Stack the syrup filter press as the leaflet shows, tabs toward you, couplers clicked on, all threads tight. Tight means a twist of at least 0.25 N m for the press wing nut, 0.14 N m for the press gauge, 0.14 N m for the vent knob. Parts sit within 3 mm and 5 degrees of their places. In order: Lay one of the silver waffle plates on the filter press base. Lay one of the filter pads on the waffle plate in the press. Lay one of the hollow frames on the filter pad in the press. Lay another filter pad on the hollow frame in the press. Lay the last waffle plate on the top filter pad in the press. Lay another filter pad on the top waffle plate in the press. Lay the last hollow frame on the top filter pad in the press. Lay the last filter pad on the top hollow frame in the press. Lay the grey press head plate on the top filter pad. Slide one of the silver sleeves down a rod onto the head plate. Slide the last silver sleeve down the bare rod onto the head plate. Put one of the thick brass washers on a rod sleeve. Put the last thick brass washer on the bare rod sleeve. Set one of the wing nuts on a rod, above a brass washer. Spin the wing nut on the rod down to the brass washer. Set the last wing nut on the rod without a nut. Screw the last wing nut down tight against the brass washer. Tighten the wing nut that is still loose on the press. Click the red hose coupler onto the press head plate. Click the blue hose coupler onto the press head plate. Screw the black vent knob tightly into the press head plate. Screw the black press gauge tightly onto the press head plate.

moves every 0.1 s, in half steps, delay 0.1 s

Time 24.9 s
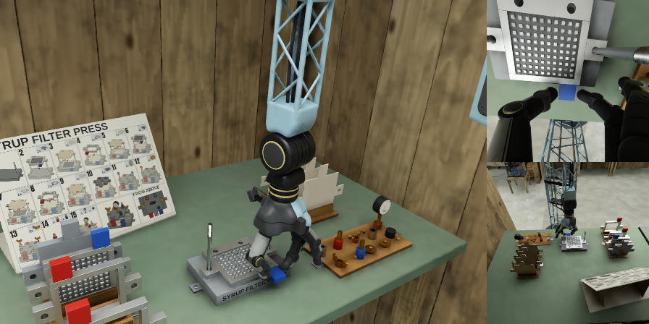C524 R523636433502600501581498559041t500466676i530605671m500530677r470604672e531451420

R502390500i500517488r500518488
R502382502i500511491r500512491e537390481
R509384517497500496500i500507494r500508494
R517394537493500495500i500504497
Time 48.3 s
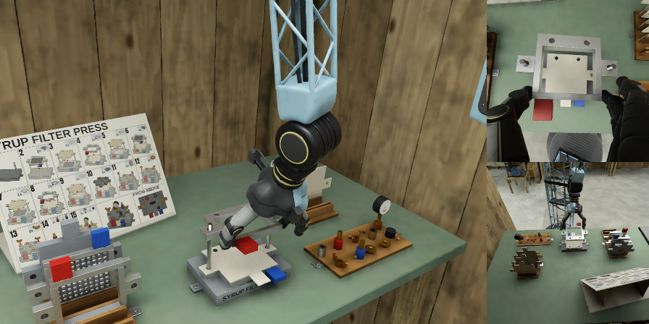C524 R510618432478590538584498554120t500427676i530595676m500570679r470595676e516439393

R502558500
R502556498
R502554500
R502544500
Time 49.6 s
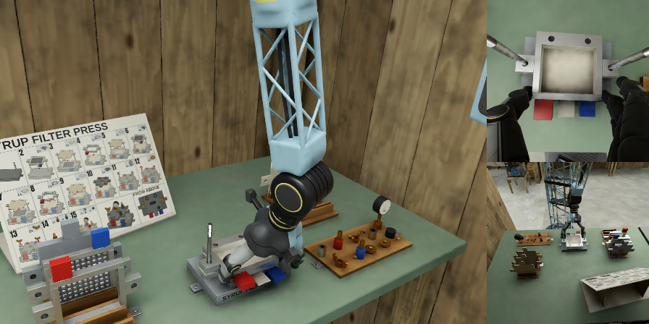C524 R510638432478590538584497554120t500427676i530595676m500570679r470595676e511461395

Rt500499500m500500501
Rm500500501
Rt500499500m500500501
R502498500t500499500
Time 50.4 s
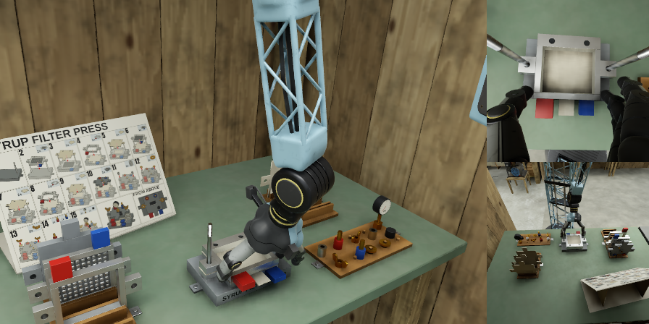C524 R511635432478590538584498554127t500422677i530603672m500573680r470603672e512458396

R502394502t500493499i500509493m500507498r500509493e525394483
R505388505t500490497m500515497e536386487
R511392526493500495500t500493497m500513497e554386506
R521408547488500492500t500505498m500498499e569398529
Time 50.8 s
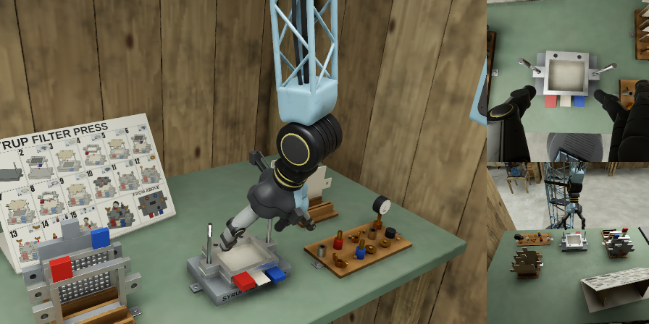C524 R511614432478590538584498555118t500424678i530622660m500565679r470622660e518437393

R529440566484500491500t500510499m500492500e576430557
R533470577481500487500t500511500m500490500e580460578
R534486583479500486500t500511500m500489500e585480592
R534494583479500488500t500509500m500489500e588492595
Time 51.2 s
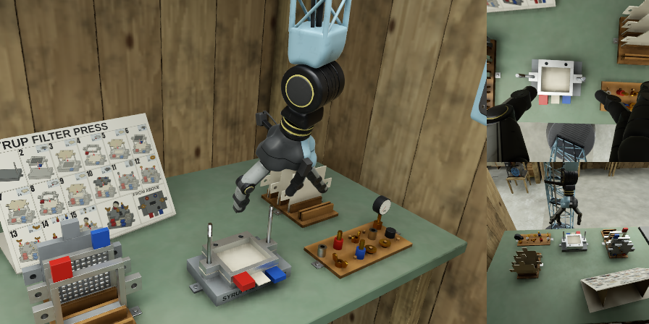C524 R517600446485595527584498555103t500433676i530625657m500559678r470624657e537420408

R537498585479500488500t500507500m500489500
R540500590477500488500t500507500m500488500
R542500602475500487500t500508500m500488500
R546502611473500485500t500509500m500488500
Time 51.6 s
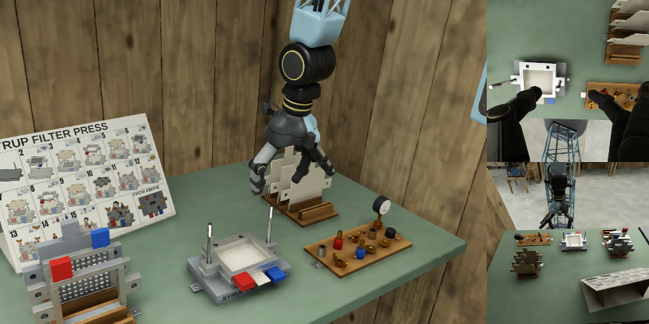C524 R524600462493599514584498555084t500440676i530625657m500547678r470624657e549421422

R548502613472500483500t500509500m500495500
R548502611472500483500t500510500m500495500
R545502607473500485500t500510500m500496500
R544504603475500487500t500511500
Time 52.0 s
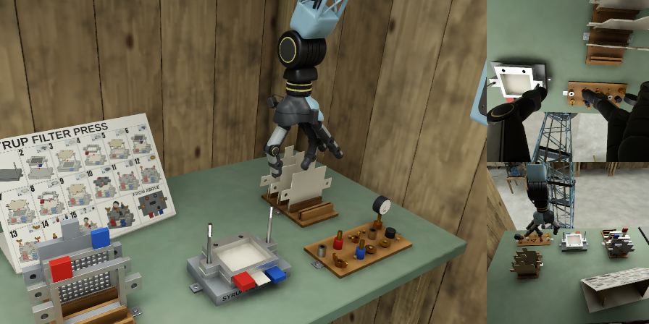C524 R534600485505600494583499555064t500450676i530625657m500537678r470624657e563432438

R541504594479500486500
R537502585481498487500t500508499i500498502m500486497r500498502
R531502574482498489500t500501500i500500499m500499500r500500499
R527504568484500489500t500503500
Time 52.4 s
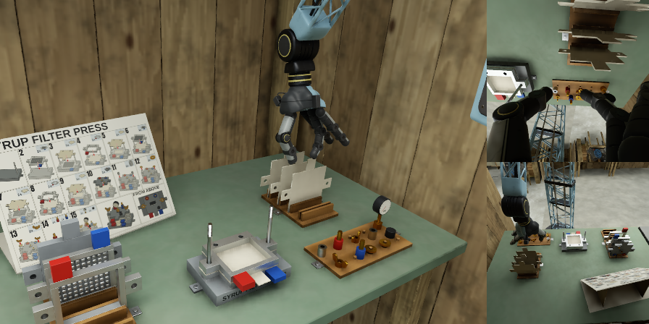C524 R543601505515596477583500556047t500460676i530624657m500531678r470624658e569451448

R526506562486500490500t500503500r500502498
R520504551488500492500i500503497m500503500r500503497
R515502538491500494500i500503497r500503497
R510502520i500503497m500501500r500505496
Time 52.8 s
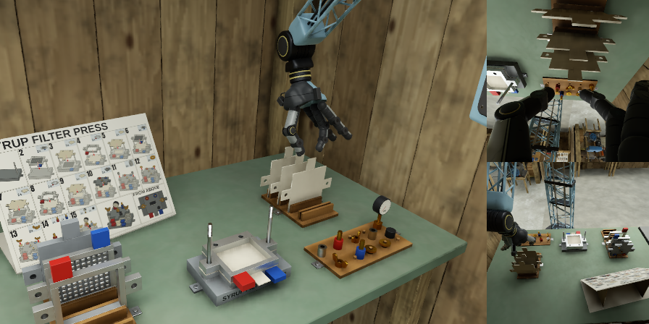C524 R549601518521592467583501555046t500463676i530620661m500533678r470621660e572472453

R503502507
Ri500503497
R498502498500500498500i500506495
hold
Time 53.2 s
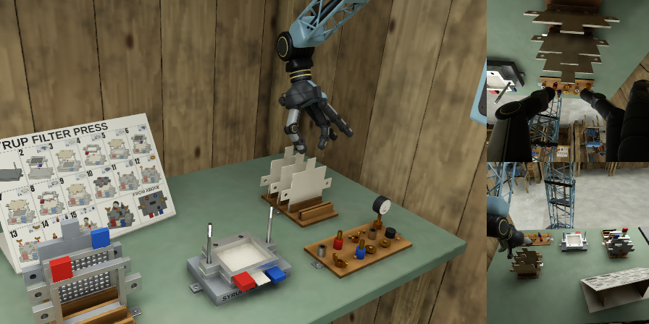C524 R550601521523591465583501556046t500464676i530618663m500533678r470623659e573479454

Ri500505496
R500498500i500503497
hold
R502504500t500501500
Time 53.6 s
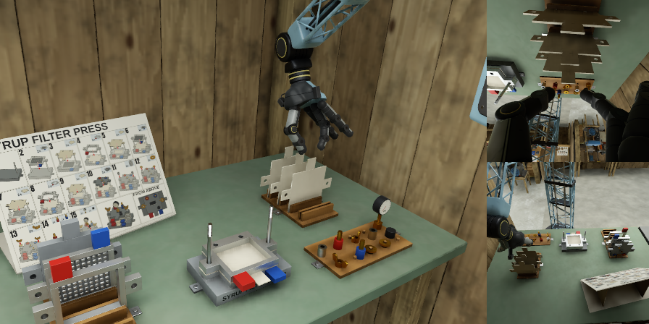C524 R550601521523590464583500555046t500464676i530623658m500533678r470623658e572480454

R504516497m500499500
R503530495t500503500m500498500r500501499
R503542495t500503499i500499501m500495499
R504546497t500501500i500501500m500499500
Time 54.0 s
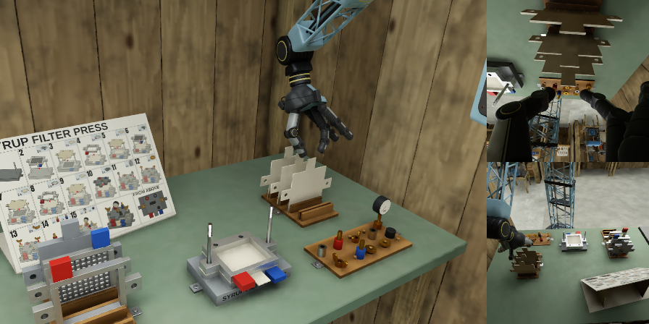C524 R550605521523590464583500555044t500465676i530625657m500533678r470623658e572482454

R502542500t500501500m500499500
R500528500t500507499i500497502m500490498r500500499
R500514498t500502500i500499501m500498500r500502498
R500506500t500504501i500501499m500497501
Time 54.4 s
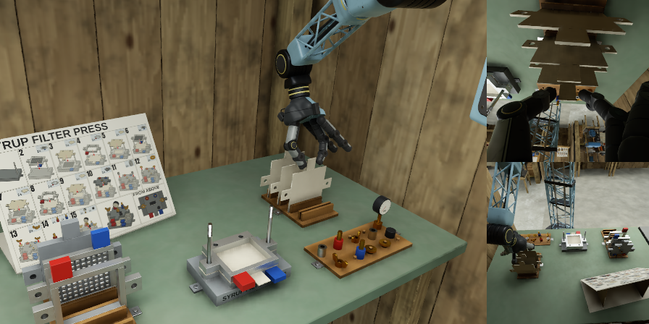C524 R551613520524590464583500555037t500468676i530623658m500528677r470622660e573491453

R502502500t500504500m500498501
Rt500504500
Rt500505500m500495500
Rt500508498i500501499m500488496r500502498
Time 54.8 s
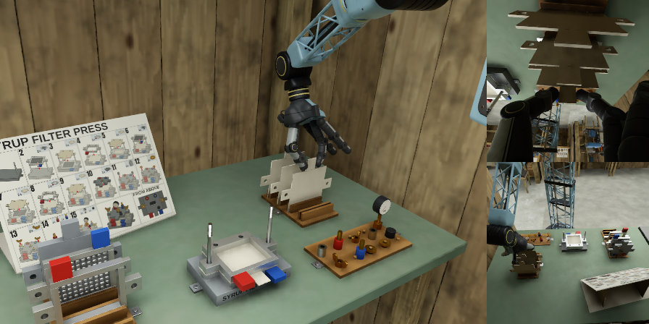C524 R551614520523590464583500555030t500472676i530622659m500525678r470621660e573491453

R500492500t500517494i500498502m500473489r500499501
R500476500t500522490i500494505m500465483r500495504
R500454500t500520492i500492507m500469486r500492506
R500426500t500520492i500492506r500492506
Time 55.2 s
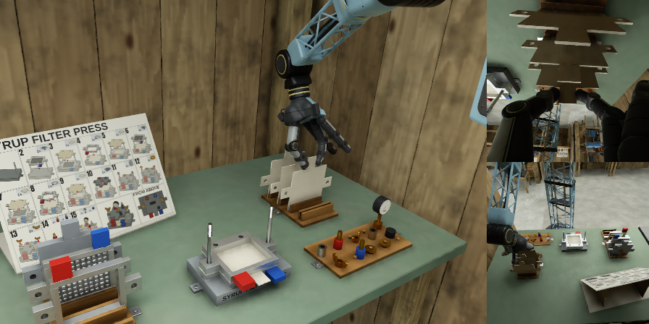C524 R551612520523590464583500555026t500474675i530619662m500523677r470619662e573488453

R500402500i500493505m500469487r500492506e506404499
R500384500t500519493i500494504r500492505e509396496
R501384494502498500500i500494504r500495503
R497402482504498501500
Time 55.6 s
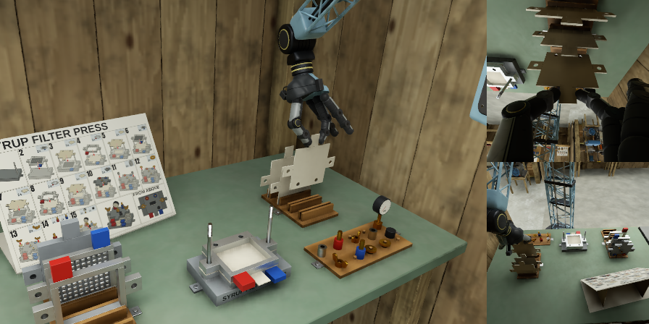C524 R551593520523591465583500555025t500475675i530610669m500523678r470609670e573469453

R495420473507500503500i500496502m500470487r500496502
R494446460511500506500
R492472449516500509500i500498501r500495503
R490490437518500511500i500496502r500495502
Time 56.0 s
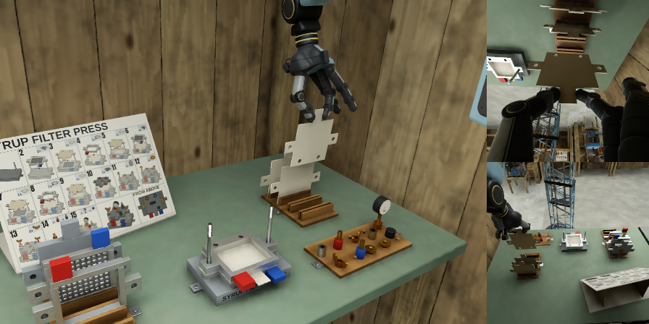C524 R550575514520594472583499556025t500475675i530604672m500523678r470603673e574438446

R489498433521500512500
R488504425523500514500
R488510419525500513500t500518493i500497501r500496502
R487514413527500515500
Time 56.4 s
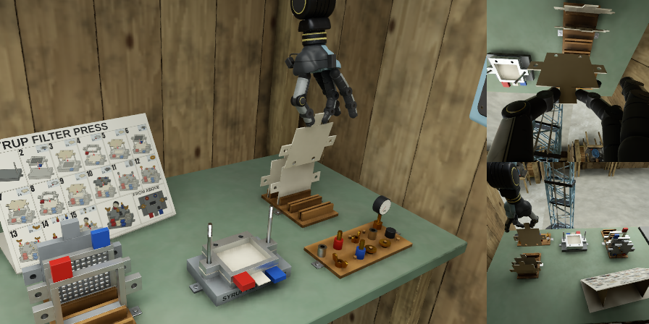C524 R547575501513598486583497556025t500475675i530601674m500523678r470598675e574423439

R486516409528500517500i500497501
R484518405530498517500i500496502
R486518405530498517500
R484518405530500519500
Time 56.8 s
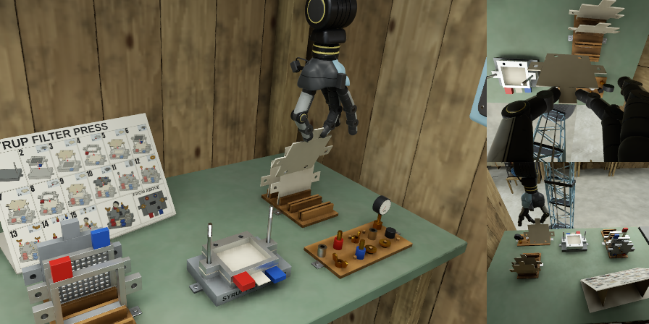C524 R544579483501600507583496556025t500475675i530597675m500523678r470595676e571409427

R484520405529500521500
R486520409529500521500
R487520411527500521500e438510463
R487520413527500521500
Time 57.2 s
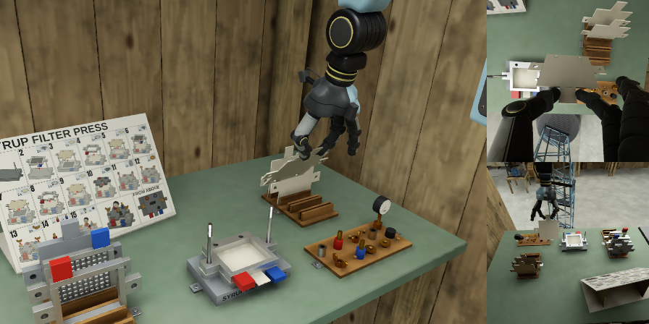C524 R540583463487595527583496555025t500475675i530594677m500523678r470595676e561404417

R485522413527498521500
R486522417526500519500
R482524416524500520500e419572483
R468534406524500520500e401596474
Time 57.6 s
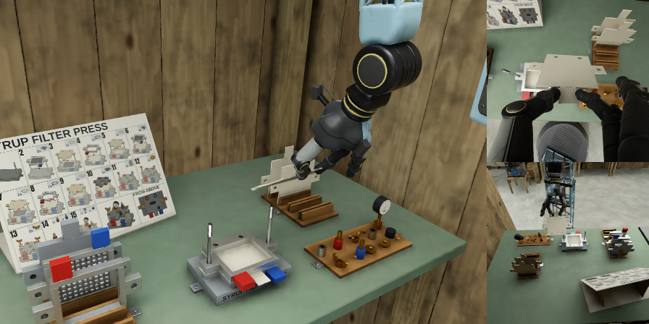C524 R537587443471584546584498555025t500475675i530594677m500523678r470595676e543415411

R450544402524498518500e388614460
R440552412519500513500e397604451
R437552429512500508500e419586448
R448542451
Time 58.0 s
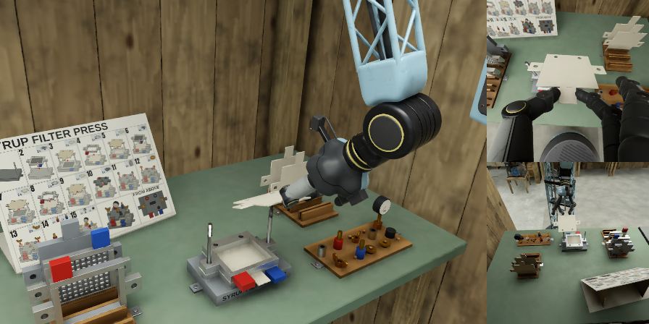C524 R528595426463574556583499555025t500475675i530594677m500523678r470595676e526432404

R465526468502500502500
R483512485
hold
R500502500
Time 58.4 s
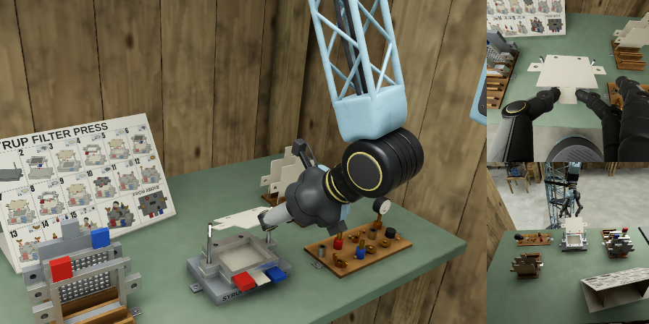C524 R520601418462572559583499555025t500475675i530594677m500523678r470595676e518440397

hold
R498500500500500502500
R492502510505500503500
R486506521507500503500
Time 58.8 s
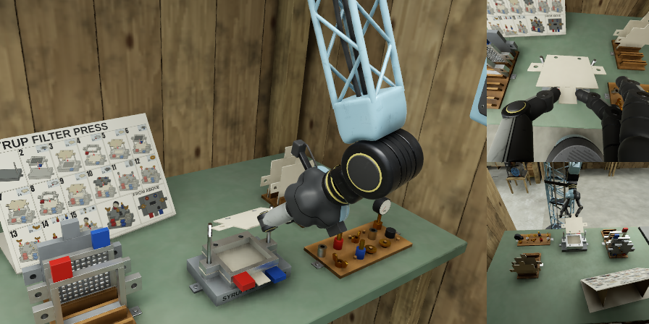C524 R520601418462572558583500555025t500475675i530594677m500523678r470595676e518440398

R479510530509502504500
R478514533509502506500e487528496
R479518530509502504500e487532496
R482518524509502504500e487532498
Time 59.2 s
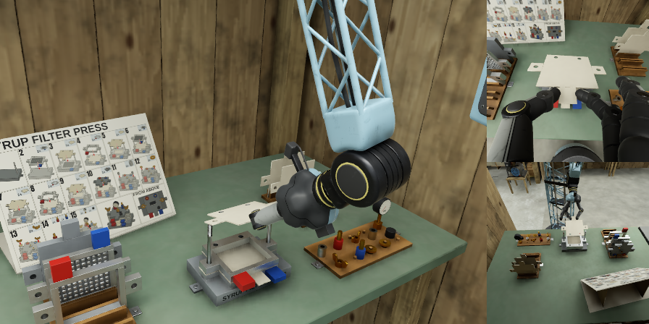C524 R516603424460567563584499555025t500475675i530594677m500523678r470595676e517445398

R490520512
R498520502
R502512498
R505504495
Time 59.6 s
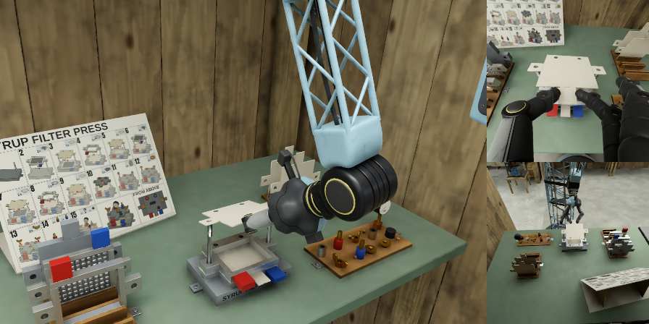C524 R513607427459564566584498554025t500475675i530594677m500523678r470595676e515451398

R505500493
R505500493
R503504495
R502508498
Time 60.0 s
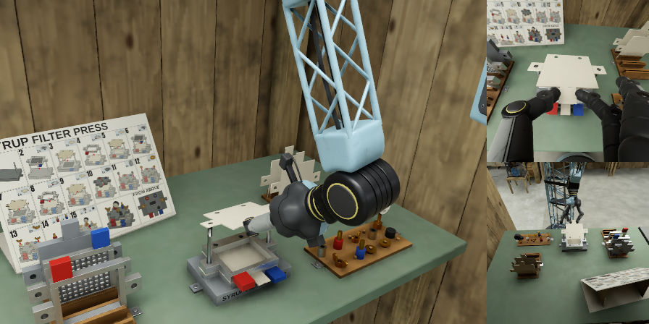C524 R514608426459563566584498554025t500475675i530594677m500523678r470595676e514452398

R502508500
R500508502
R498510502
R500512500
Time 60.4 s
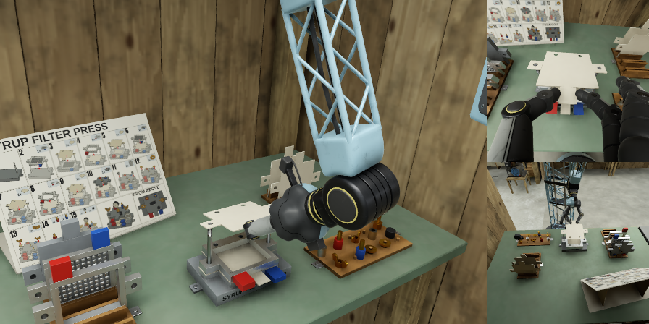C524 R514610426459563566584498554025t500475675i530594677m500523678r470595676e514454398

R500508500
hold
hold
hold
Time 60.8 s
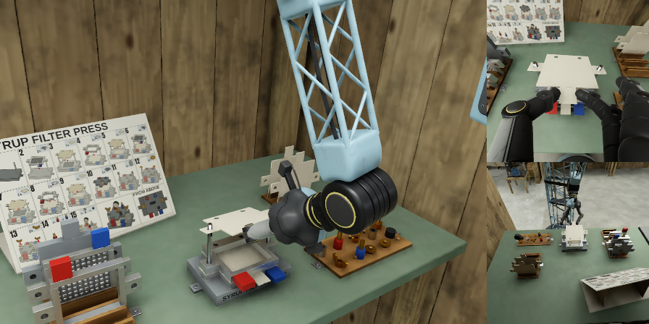C524 R514612426459564566584498554025t500475675i530594677m500523678r470595676e514456398

hold
R502514500
R502528500
R500542500e489544496
R500550500
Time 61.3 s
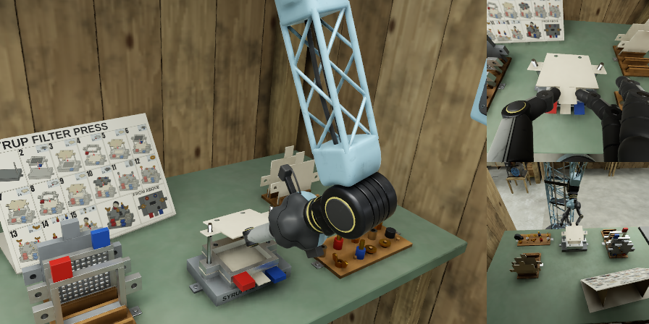C524 R514614426459564566584498554025t500475675i530594677m500523678r470595676e514459399

R500552498
R500550500
R502542500
R502534498
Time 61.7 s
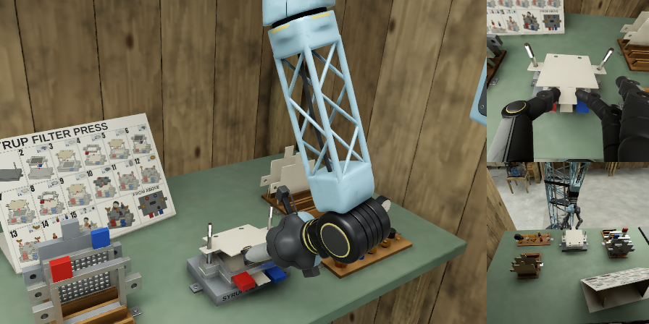C524 R514625426459563566584498554025t500475675i530594677m500523678r470595676e512471399

R502528498e495528495
R502526498
R502522498
R502520500
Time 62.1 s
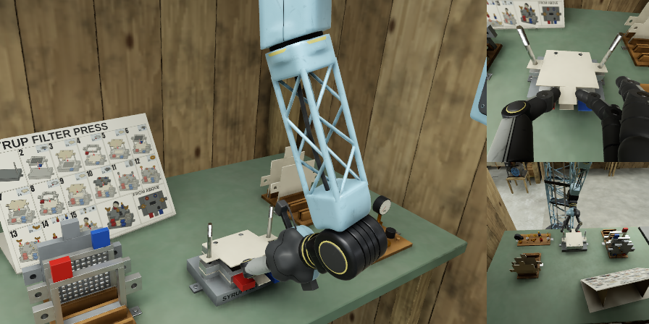C524 R514632426459563566584498554025t500475675i530594677m500523678r470595676e511477399

R502512500
hold
Rm500468486
hold
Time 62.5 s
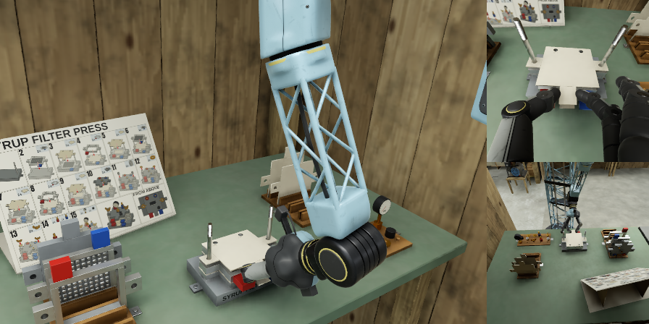C524 R514634426459563566584499554025t500475675i530594677m500523678r470595676e511480399

Rt500514495m500475490
R500506500t500505499m500491498
Rt500499500m500500501
R500508500m500501500
hold
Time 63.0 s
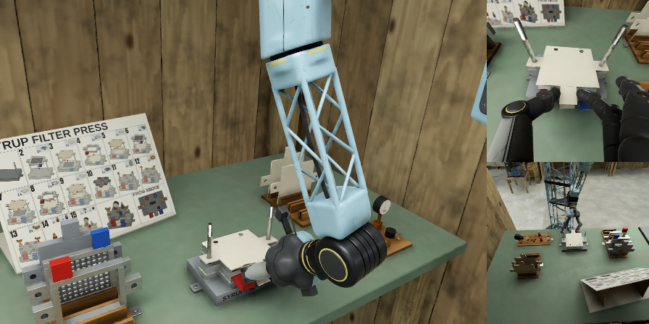C524 R514634426459563566584499554029t500474675i530594677m500526679r470595676e512480399

Rt500498500m500499499
R502504500t500495500m500501499
R502490498t500490501i500510495m500506499r500510495
R502472498499500496500t500487502i500517491m500508500r500517491
R502440498493500493500t500491501i500521487m500506500r500519489e506420501
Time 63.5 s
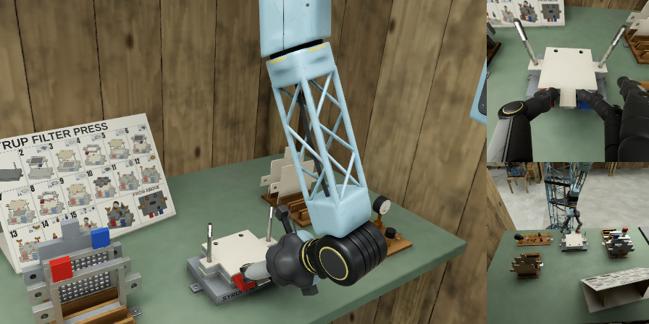C524 R514632425459564566584499554041t500467675i530603672m500531678r470604672e512477400

R504418497486500490500t500497501i500518487r500515490e515380503
R502416502481500487500i500513490r500511492
R499428504477500486500t500501500i500508493m500499500r500508493
R497434505475500485500i500505496m500499500r500506494
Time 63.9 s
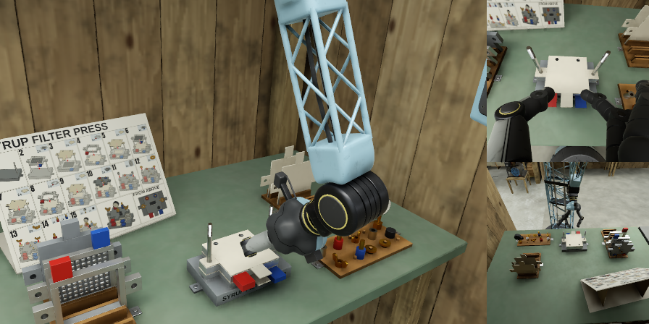C524 R515618425464573559584499554047t500463676i530621660m500534678r470620662e515458401

R495434505472498483500
R486436503468498482500r500503497
R476438505466498482500r500503497
R464442505464494484500r500503497
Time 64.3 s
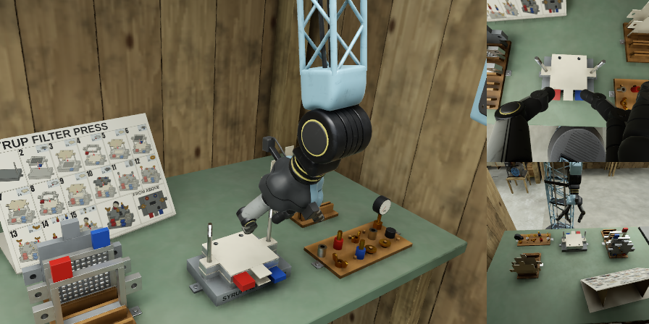C524 R513605425473587542584500554046t500464676i530625657m500533678r470618663e526432403

R435456498462488493500r500503497
R407472495460484502500
R391490497463482507500
R385500496469484506500r500506495
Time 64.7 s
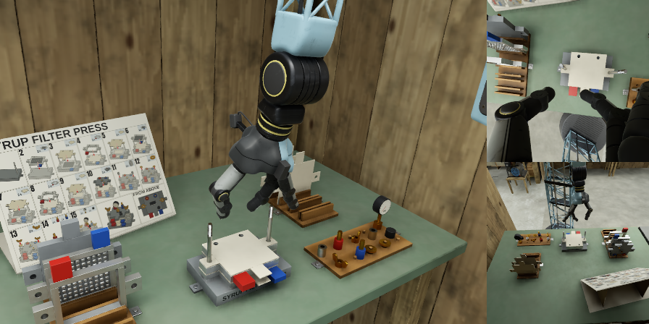C524 R497597424474595516579512560046t500464676i530625657m500533678r470616665e538417407

R380504491473488499500r500506495
R379504487478490492500
R388504487485494485500r500505496e433538450
R398504489490500482500r500505496e430542442
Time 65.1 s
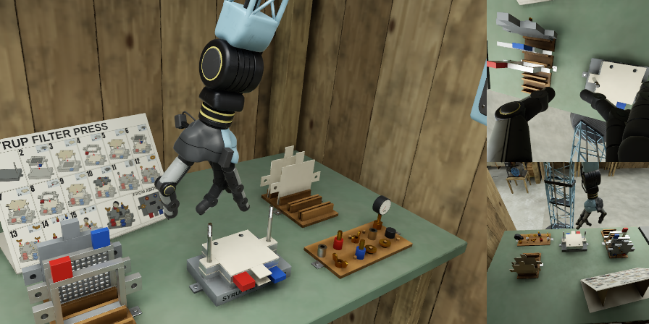C524 R472598421476597497575520563046t500464676i530625657m500533678r470618663e536424410

R400504489496504478500r500505496e429548438
R394504488502506479500r500504496e425556427
R391506486506508480500
R397506485509510484500r500503497
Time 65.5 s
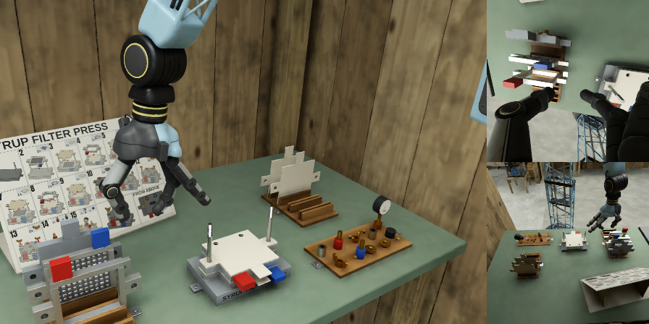C524 R451600419492600495580510560046t500464676i530625657m500533678r470622659e521434397

R414502488510508488500r500505496
R441502491507504493500
R469502496504502497500r500502498
R488500500
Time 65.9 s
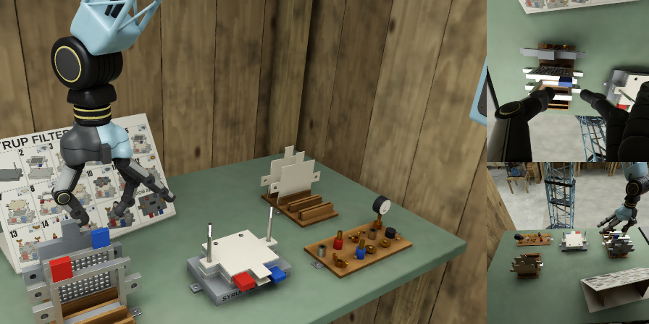C524 R435600417501600500583500556046t500464676i530625657m500533678r470625657e509447383

hold
hold
hold
R502514500t500501500m500498500
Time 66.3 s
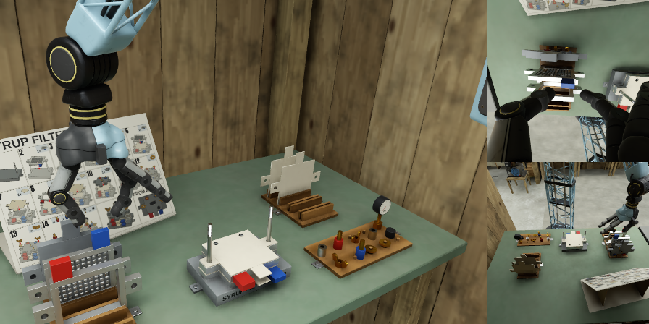C524 R434600417500600500583500556046t500464676i530625657m500533678r470625657e508448382

R502528500t500504499i500498502m500494499r500497503
R500544500t500502500i500500499m500499500r500500499
R498550500t500504499i500499501m500495499r500499501
R500546500t500500501i500501499m500501501r500501499
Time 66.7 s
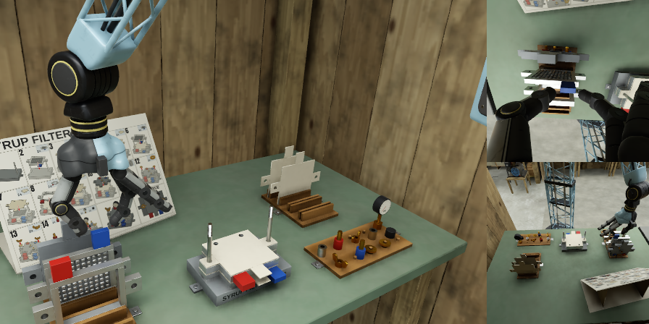C524 R434609417500600500583500556040t500466675i530622660m500530677r470622660e507455382

R502534500t500502500m500497500
R500518502t500508498i500499500m500489497r500500499
R502508500t500502500i500502498m500498500r500503497
R500502500t500504501m500502501r500503497
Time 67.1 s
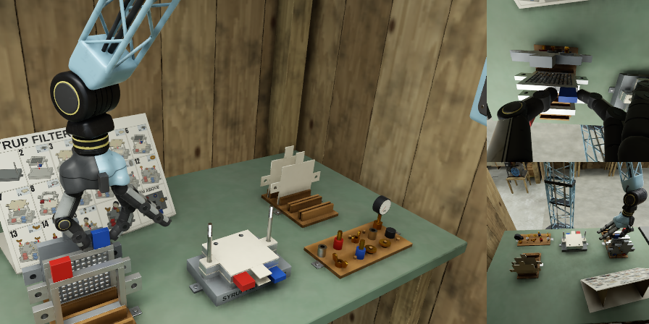C524 R434614417500600500583500556031t500470675i530620661m500525676r470620661e506459383

Rt500498501m500502501
Rt500510497i500502498m500484495r500502498
R502500500t500520493i500498501m500468488r500498501
Rt500500501i500504496m500501501r500504496
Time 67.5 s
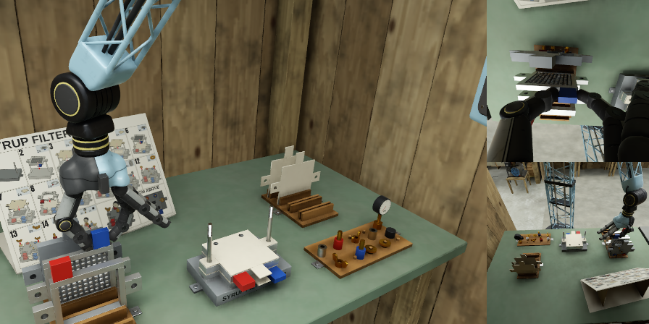C524 R434614417500600500583500556027t500473675i530620661m500523677r470620662e506460383

Rt500509498i500504496m500488496r500504496
Rt500519493i500502498m500473488r500502498
Rt500526489i500497502m500462481r500498502
R500498500i500495503m500463482r500496503
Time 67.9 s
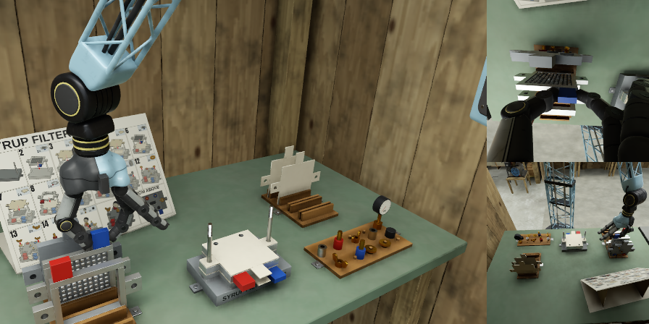C524 R434614417500600500583500556026t500474675i530615665m500523677r470615665e506460383

R502488500t500526490i500496503m500462482r500496503
R502474500i500499501r500495503
R500452502r500495503
R500434500
